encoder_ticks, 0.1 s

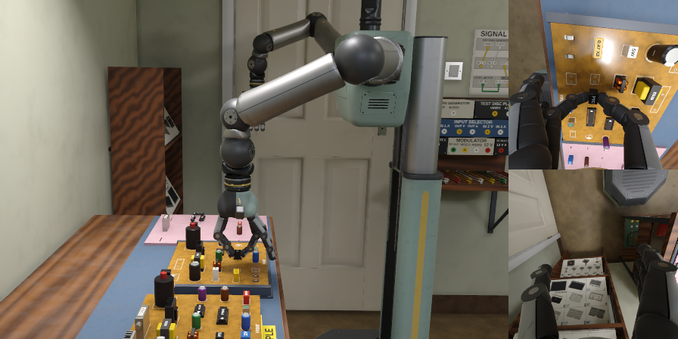R joints -17 119 15 128 -69 18 49, 390 -394 1023, 0 0 -100, 0 100 0, 126, tips 0 -75 145, 23 74 147, 0 74 147, -23 74 147. L joints 97 74 -122 98 -65 -1 -66, 438 486 827, -1 -1 -100, 100 1 -1, 9, tips 0 14 144, 23 -79 145, 0 -13 145, -23 -78 145. Torso joints 746. Base. Camera 410 1599 1237, -1 -98 -19, -100 0 1
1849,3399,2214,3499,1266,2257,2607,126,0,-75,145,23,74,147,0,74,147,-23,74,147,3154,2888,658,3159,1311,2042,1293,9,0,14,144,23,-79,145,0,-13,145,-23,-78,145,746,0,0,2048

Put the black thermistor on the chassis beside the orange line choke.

1849,3399,2214,3499,1266,2257,2607,126,0,-75,145,23,74,147,0,74,147,-23,74,147,3137,2882,654,3122,1328,2047,1265,0,0,6,141,23,-78,145,0,1,140,-23,-79,145,746,0,0,2048
